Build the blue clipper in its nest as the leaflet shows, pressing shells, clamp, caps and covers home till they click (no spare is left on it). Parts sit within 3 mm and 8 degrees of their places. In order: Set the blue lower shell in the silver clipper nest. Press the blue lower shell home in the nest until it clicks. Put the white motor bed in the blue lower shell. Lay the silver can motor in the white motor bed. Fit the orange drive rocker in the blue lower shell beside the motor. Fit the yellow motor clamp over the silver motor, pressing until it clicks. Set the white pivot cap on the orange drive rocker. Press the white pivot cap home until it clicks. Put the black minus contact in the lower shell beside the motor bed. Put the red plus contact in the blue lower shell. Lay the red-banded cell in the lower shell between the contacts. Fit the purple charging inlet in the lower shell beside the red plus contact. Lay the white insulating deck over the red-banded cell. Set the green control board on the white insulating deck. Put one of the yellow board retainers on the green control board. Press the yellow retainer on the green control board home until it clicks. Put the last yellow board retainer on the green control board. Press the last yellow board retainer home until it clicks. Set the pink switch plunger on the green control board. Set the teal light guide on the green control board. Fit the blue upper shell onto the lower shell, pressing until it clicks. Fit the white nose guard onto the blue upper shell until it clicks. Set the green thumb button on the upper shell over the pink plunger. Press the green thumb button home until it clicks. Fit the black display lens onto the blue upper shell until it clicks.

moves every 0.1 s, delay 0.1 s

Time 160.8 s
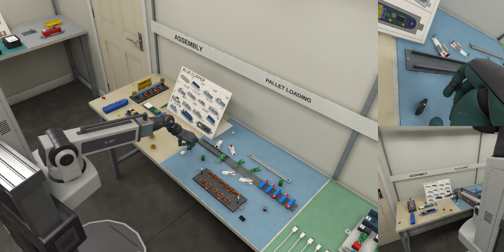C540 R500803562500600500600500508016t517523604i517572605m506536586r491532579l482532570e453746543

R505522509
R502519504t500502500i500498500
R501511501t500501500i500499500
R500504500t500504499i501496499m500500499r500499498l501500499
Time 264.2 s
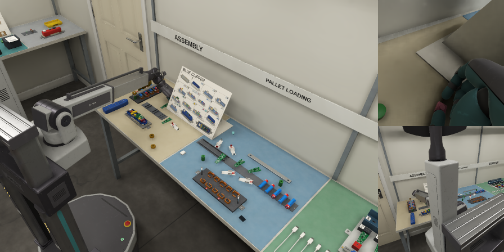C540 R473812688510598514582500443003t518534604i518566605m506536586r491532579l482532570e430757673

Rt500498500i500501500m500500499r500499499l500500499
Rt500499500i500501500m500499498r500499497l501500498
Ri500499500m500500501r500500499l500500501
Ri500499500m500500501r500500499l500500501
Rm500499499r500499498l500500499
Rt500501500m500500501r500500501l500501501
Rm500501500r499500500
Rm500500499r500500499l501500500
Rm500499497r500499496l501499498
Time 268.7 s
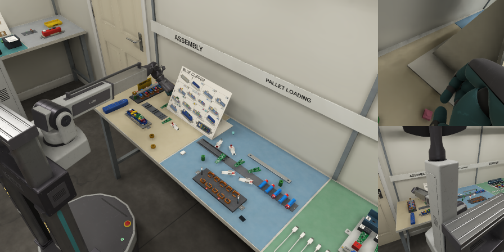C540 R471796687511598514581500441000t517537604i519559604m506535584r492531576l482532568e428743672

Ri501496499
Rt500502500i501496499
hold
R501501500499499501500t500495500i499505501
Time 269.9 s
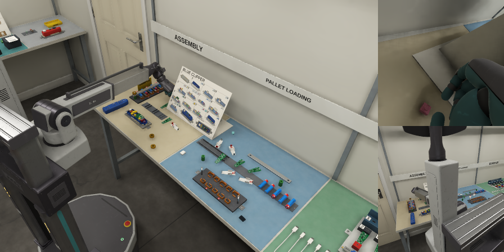C540 R472805686500600500588500452006t517530604i518565605m506536587r492532578l482532570e432750676

hold
hold
R505507502500501499500
R508514504500502499500
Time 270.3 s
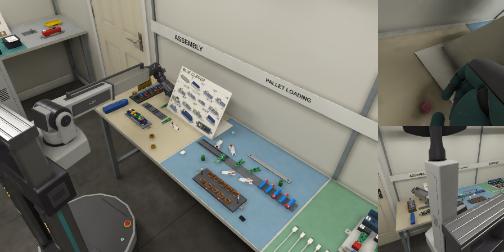C540 R472805686500600500588500453006t517530604i518565605m506536587r492532578l482532570e432750675

R507517504
R503515501t500502500i500498500
R501509500t500502499i500498499m500500499r500499499l501500500
Rm500499497r500499497l501500498
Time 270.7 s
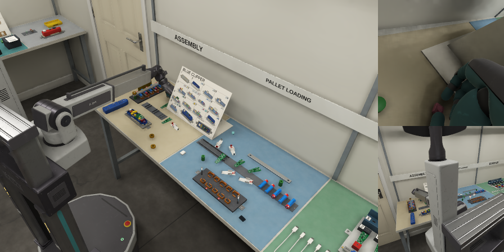C540 R474812687500600500587500451005t517530604i518565605m506536587r492532578l482532570e434756677

Rt500502500i500498500m500500501r500499500l500500501
Rt500501500i500499500m500500501r500500499l500500501
Ri500499500m500500499r500500498l501500500
Rt500501500i500499500m500501501r499500500l500500501
Ri500498500m500500499r500500499l501500500
Ri500499500m500501502r500500501l500501502
Rt500504500i500496499
Rt500504500i501495499
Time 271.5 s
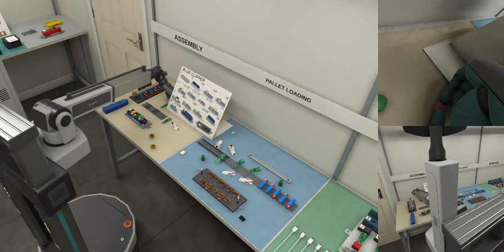C540 R474812687500600500587500451001t517533604i518562605m506536586r492531578l482532570e434756678

Rt500504500
Rt501500500i500499500
Rt501500499m500499498r500499498l501499498
Rt500501498i500499499m500499496r500499496l501499497
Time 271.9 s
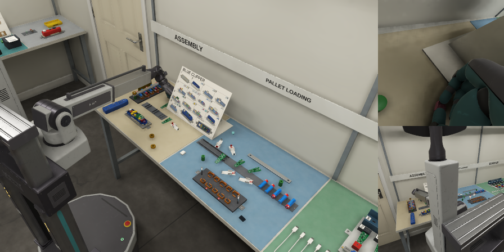C540 R474812687500600500587500451000t518535604i519558604m506536586r492531578l482532570e434756677

Rt500501499i500498499m500498496
Rm500499497r500499497l501500498
Rm500499498r500500497
Rl501500499
R501499500
R500491500
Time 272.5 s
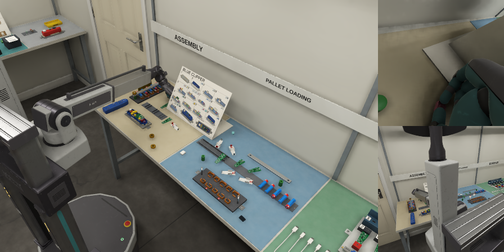C540 R474812687500600500587500451000t518536604i519558604m506535582r492530574l482531566e434756677

R498481500500502500500
R489471501500506500500
R477466502501510500500
R462465500501515500500
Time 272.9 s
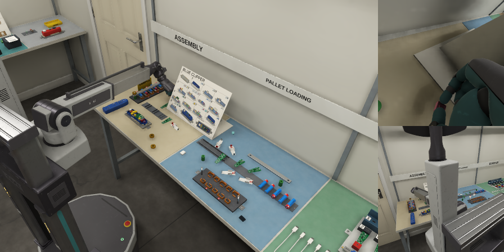C540 R469800688501600501583500444000t518536604i519558604m506535582r492530573l482531566e430746679

R452469492500519500500
R450472478500518500500
R453476464500514500500
R458480452500509500500
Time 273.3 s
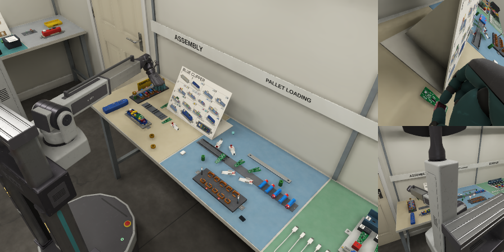C540 R449788679502600502567500426000t518536604i519558604m506535582r492530573l482531566e415735674

R462485444500506500500
R465491441
R465496440
R464505441
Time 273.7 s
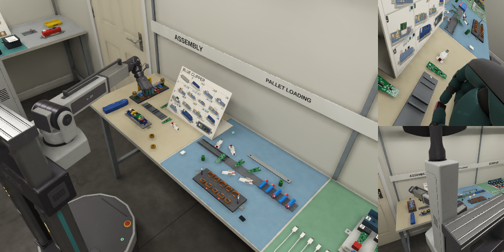C540 R434784655503600503563500423000t518536604i519558604m506535582r492530573l482531566e401731651

R466513446500499500500
R473524457500498500500
R481531470
R489531484
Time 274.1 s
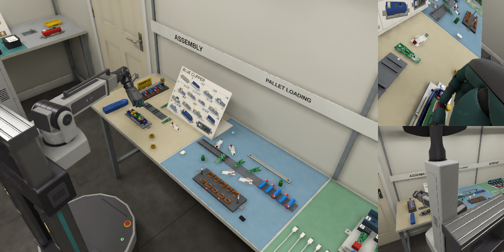C540 R423792636503600503565500424000t518536604i519558604m506535582r492530573l482531566e390738631

R496525493
R500514498
R501505500
hold
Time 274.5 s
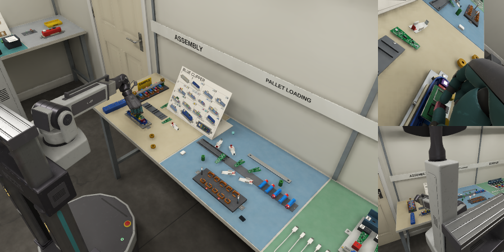C540 R421799634503600503565500424000t518536604i519558604m506535582r492530573l482531566e389744630

hold
R501500500500499500500
R501502500499499501500
R501504500499498501500
R501504500
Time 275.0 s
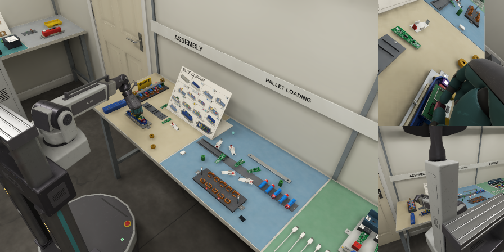C540 R421800634502600502566500425000t518536604i519558604m506535582r492530573l482531566e389744630

R501503500
R501503500
R501505500
R501505500
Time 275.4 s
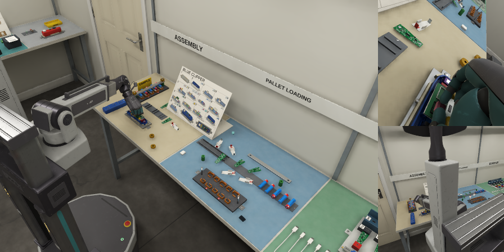C540 R421802634502600502566500425000t518536604i519558604m506535582r492530573l482531566e389746630

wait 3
Ri500499500
Rt500499500i500501500r500500501l500500501
Rr500500501l500500501
Rt500498500i500502500r500500499l501500500
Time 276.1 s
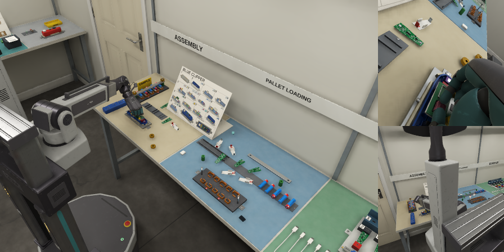C540 R421802634502600502566500425000t518535604i519558603m506535582r492530574l482531567e389746630

Rt500498500r500500499l500500499
Rt500497500i499504501
Rt500495500i499506501m500501502r500500501l500500501
Rt500497500m500501503r500501503l500501502
Ri499504501r499501503l501501504
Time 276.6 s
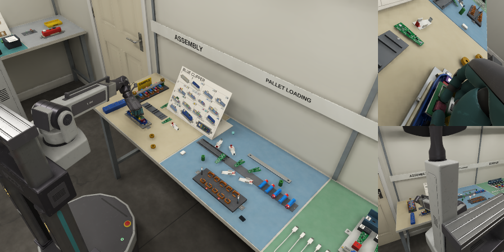C540 R421802634502600502566500425004t518530604i518564604m506535583r492530574l482531566e389746630

Rm500501503r499501503l500501502
Rl500501502
Rr500500501l500500502
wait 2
R501492500
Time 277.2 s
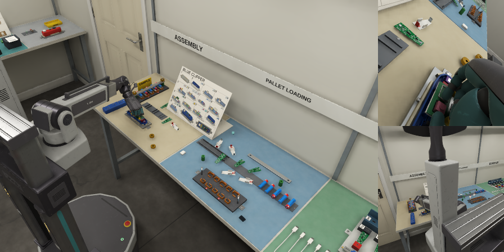C540 R421802634502600502566500425006t518530604i518566605m507536586r491532578l482532570e389746630

R501484500
R501481500
R501483500
R501489500
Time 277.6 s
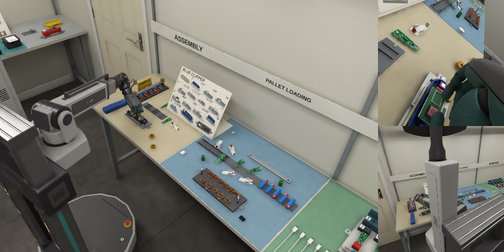C540 R421795634502600502566500425006t518530604i518566605m507536586r491532578l482532570e388740630

hold
hold
hold
B500498500
B501492500
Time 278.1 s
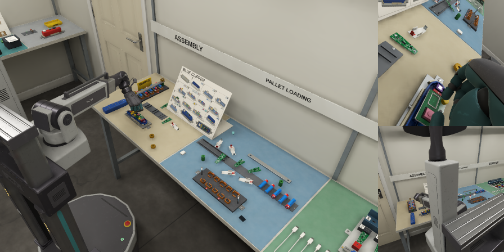C540 R421794634502600502566500425006t518530604i518566605m507536586r491532578l482532570e389739630

B502483500
R503500500500500501500 B503473500
B504464500
B505457500
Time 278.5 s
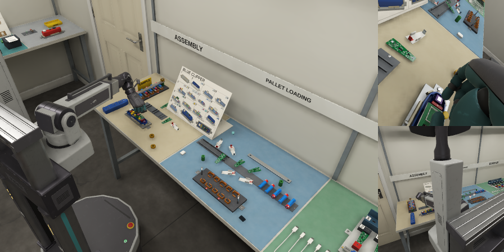C540 R431794629502600502566500425006t518530604i518566605m507536586r491532578l482532570e398739624

B505450500
B506444500
B507438500
R501501500 B508434500
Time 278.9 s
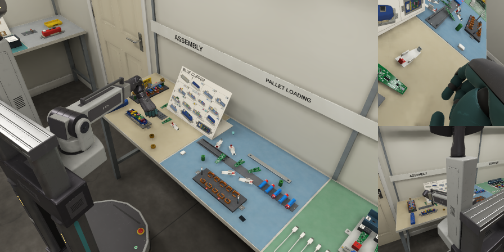C540 R451794617502600502566500425006t518530604i518566605m507536586r491532578l482532570e418739613

B508431500
B508429500
B507428500
B507429500
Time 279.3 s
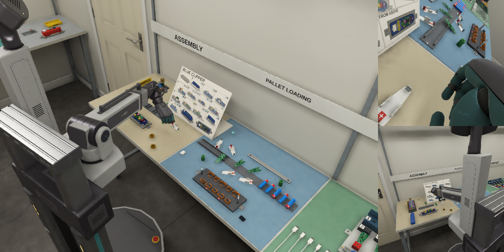C540 R477794602502600502566500425006t518530604i518566605m507536586r491532578l482532570e444739598

B507432500
B507436500
B507440500
B506445500
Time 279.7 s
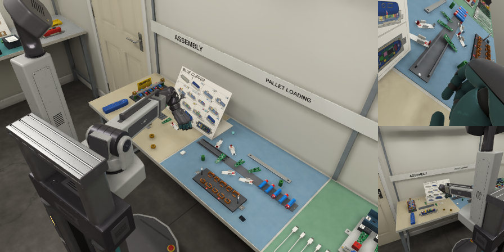C540 R501794588501600502566500425006t518530604i518566605m507536586r491532578l482532570e468739584

B505452500
B504459500
B504467500
B503476500
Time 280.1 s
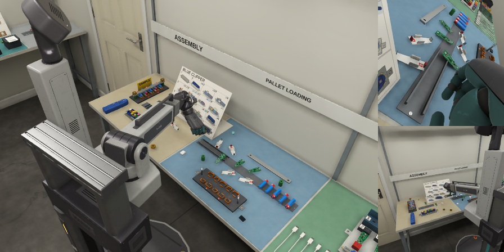C540 R516794579501600502566501425006t518530604i518566605m507536586r491532578l482532570e484739574

B502486500
hold
hold
R500499501
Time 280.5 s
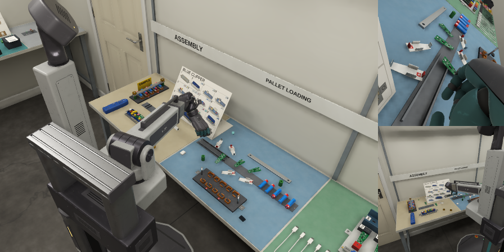C540 R519794577501600502566500425006t518530604i518566605m507536586r491532578l482532570e487739573

R501491500
R502481501500499500500
R503467504500494501500
R506456507499489501500
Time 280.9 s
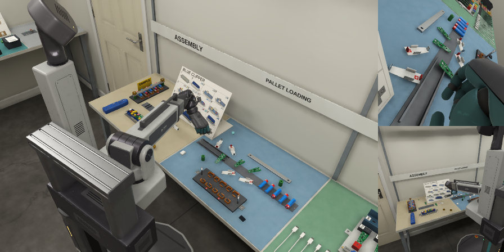C540 R520786578501600502569501428006t518530604i518566605m507536586r491532578l482532570e487733573

R511452513498480501500
R516455518498472501500
R521463520498466500500
R525472520498463500500
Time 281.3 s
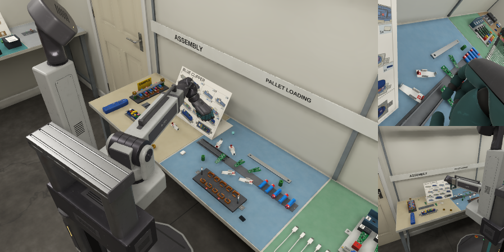C540 R525768585499600499591500458006t518530604i518566605m507536586r491532578l482532570e488718572

R529480518497460500500
R534486514497460499500
R540493506498461499500
R545499498499463499500
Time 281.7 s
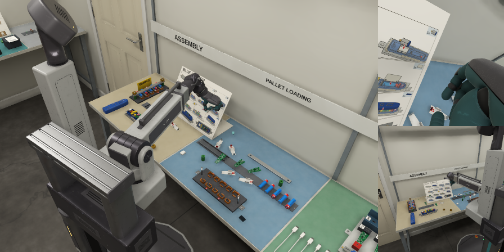C540 R538761591501600494599500513006t518530604i518566605m507536586r491532578l482532570e498712566

R547507491501463499500
R545514488502463499500
R540519489502463500500
R534522493502461500500
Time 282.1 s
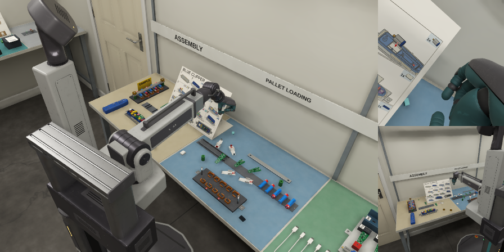C540 R556766587503600496579500562006t518530604i518566605m507536586r491532578l482532570e518716552

R527524499502460501500
R521525503502459501500
R516525507502458502500
R512525510501458502500
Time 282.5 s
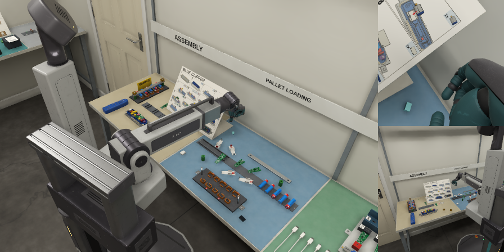C540 R565776588503600500530500595006t518530604i518566605m507536586r491532578l482532570e539725547

R510525513500458503500
R508525514500458503500
R507526515500458503500
R506527516500459503500
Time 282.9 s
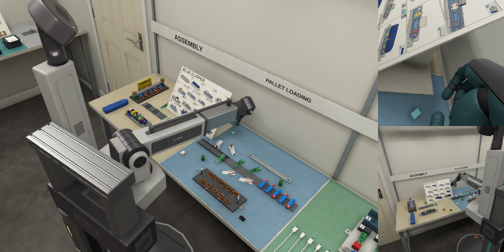C540 R568786594500600500471500596006t518530604i518566605m507536586r491532578l482532570e559733556

R505528516499462502500
R503528514499466502500
R502523510499476502500
R501518506499485501500
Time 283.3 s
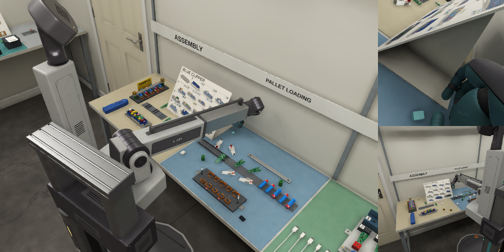C540 R569796599498600498432500573006t518530604i518566605m507536586r491532578l482532570e570741567

R500510503
hold
R500500500500500500500
hold
R501501500500499500500
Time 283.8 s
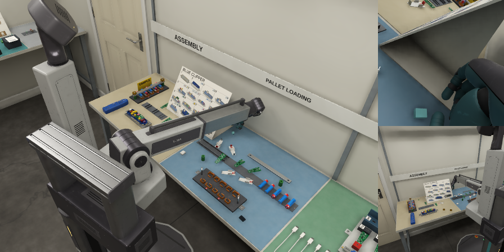C540 R569800600498600497426500567006t518530604i518566605m507536586r491532578l482532570e573745572

R500506499500496500500
R498512497500490500500
R496517495500481500500
R495520493500476500500
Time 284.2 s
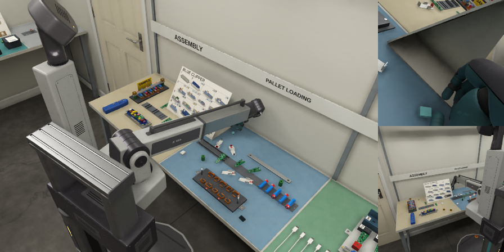C540 R568804599498600497416500555006t518530604i518566605m507536586r491532578l482532570e574749575

R496519495500483500500
R498516498500492501500t499502500i500498500
R500510500i500498499r500500499
R501503500499500500500t500502499m500499498r500499497l501500498
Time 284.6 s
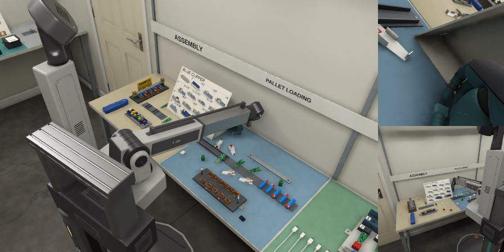C540 R567811598498600497408499540005t517531604i518565605m507536586r491532578l482532570e575756577

R500500500t500499500i500499500m500500501r500500499l501501500
Rt501500500i500499500m500500499r500499498l501500499
Rm500501501r500500501l500501502
hold
Rt499501500i500498500m500500499r500500499l501500500
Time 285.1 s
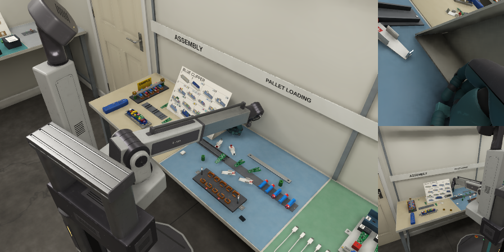C540 R567811598499600496409500540003t518532604i518563605m507536586r491531578l482532570e575755578

Rt499501500i500499500m500500501r499500500l500500501
Ri500499500m499500500r500500499
Rt500502499i500499499m500499499r500499498l501500499
Rt500502500i500497499m500500501r501500500l501500501
Rt500504500i500496499
Rt500504501i500496500r500500501
Ri500496499
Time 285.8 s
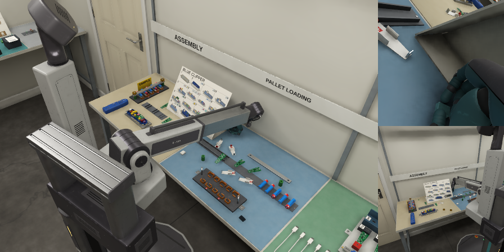C540 R567811598499600496409500540000t517536604i519559604m507536587r492531578l482532570e575755578

Ri500498500
Rt500499498i500499499m500500498r500500498l500500499
Rm500499497r500499497l501500498
Rt500501499i500498499m500499496r500499496l501500497
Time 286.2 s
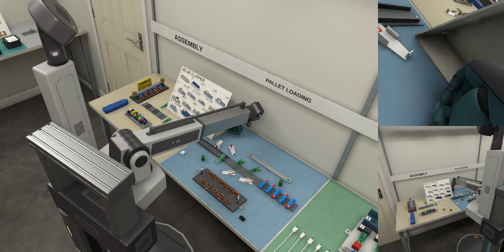C540 R567811598499600496409500540000t517535603i519558603m507536585r492531577l482532570e575755578

Rm500499497r500499496
Rm500499497l501500498
Rr500500497
hold
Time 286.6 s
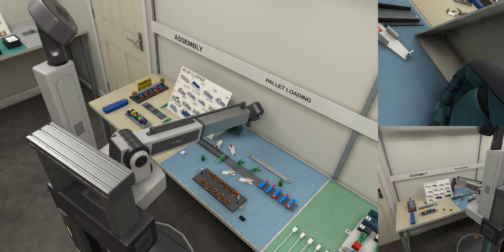C540 R567811598499600496409500541000t517536604i519558604m507535582r492530574l482531567e575755578

R501499500
R501491500
R500482498
R497472490501504499500
